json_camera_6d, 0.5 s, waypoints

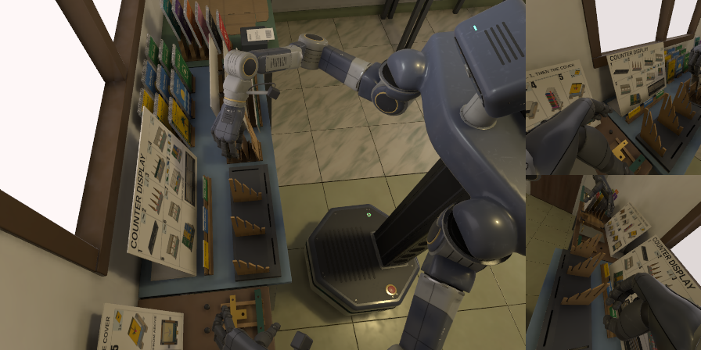R -77 -72 916, 5 56 82, -40 77 -50, 14, tips 15 32 124, 24 62 125, 6 62 126, -10 40 66, -22 39 59. L -28 312 682, 8 -9 99, 97 25 -6, 96, tips 15 12 123, 21 -106 124, 4 -106 125, -13 -107 122, -28 -104 102. Base. Camera 1750, -1 -49 -87
{"right": {"position": [-0.077, -0.072, 0.916], "rotation": [0.916, 0.304, -0.260, -0.397, 0.767, -0.503], "gripper": 0.014, "thumb": [0.015, 0.032, 0.124], "index": [0.024, 0.062, 0.125], "middle": [0.006, 0.062, 0.126], "ring": [-0.010, 0.040, 0.066], "little": [-0.022, 0.039, 0.059]}, "left": {"position": [-0.028, 0.312, 0.682], "rotation": [0.242, -0.965, -0.102, 0.967, 0.249, -0.056], "gripper": 0.096, "thumb": [0.015, 0.012, 0.123], "index": [0.021, -0.106, 0.124], "middle": [0.004, -0.106, 0.125], "ring": [-0.013, -0.107, 0.122], "little": [-0.028, -0.104, 0.102]}, "base": [0.000, 0.000, 0.000]}

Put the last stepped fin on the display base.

{"right": {"position": [-0.069, -0.150, 0.959], "rotation": [0.537, 0.707, -0.460, -0.842, 0.484, -0.238], "gripper": 0.014, "thumb": [0.015, 0.032, 0.124], "index": [0.024, 0.062, 0.125], "middle": [0.006, 0.062, 0.126], "ring": [-0.010, 0.040, 0.065], "little": [-0.021, 0.039, 0.059]}, "left": {"position": [-0.028, 0.312, 0.682], "rotation": [0.242, -0.965, -0.101, 0.967, 0.249, -0.056], "gripper": 0.096, "thumb": [0.015, 0.012, 0.123], "index": [0.021, -0.106, 0.124], "middle": [0.004, -0.106, 0.125], "ring": [-0.013, -0.107, 0.122], "little": [-0.028, -0.104, 0.102]}, "base": [0.000, 0.000, 0.000]}
